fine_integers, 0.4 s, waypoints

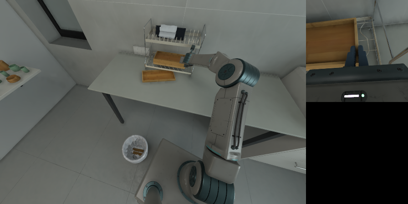R 800 314 904, 78 20 -59, 23 -97 -2, 6. Base. Head 29 55. Camera -13 185 1413, 50 28 -82, 48 -88 0
79953,31360,90395,-26772,-2960,-13542,620,0,0,0,5041,9564

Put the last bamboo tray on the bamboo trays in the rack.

79964,31387,90378,-26768,-2952,-13540,3020,-3,2,0,5020,9558
